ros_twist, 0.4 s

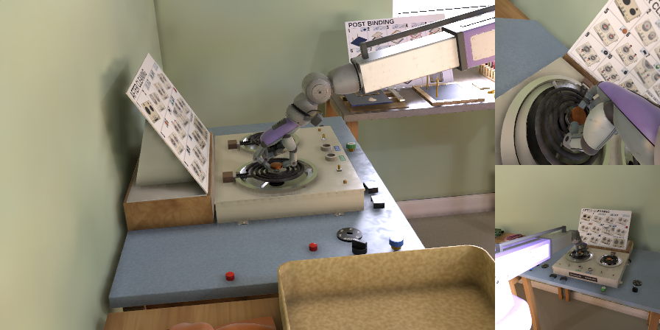R 835 146 77, 1 0 -100, 99 14 1, 10, tips 18 26 104, 17 69 105, 7 33 70, -8 28 64, -17 31 56. Base. Camera 744 1480 662, 11 -91 -39, -99 -9 -8

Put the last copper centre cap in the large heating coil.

twist: {linear: {x: 0.002, y: 0.000, z: 0.043}, angular: {x: 0.00, y: 0.00, z: 0.00}}
gripper: {position: 0.014}
thumb: {thumb_x: -0.001, thumb_y: -0.009, thumb_z: 0.002}
index: {index_x: -0.002, index_y: 0.009, index_z: 0.002}
middle: {middle_x: 0.000, middle_y: 0.000, middle_z: 0.000}
ring: {ring_x: -0.001, ring_y: 0.000, ring_z: 0.003}
little: {little_x: 0.000, little_y: 0.000, little_z: 0.002}
cmd_vel: {linear: {x: 0.000, y: 0.000}, angular: {z: 0.000}}
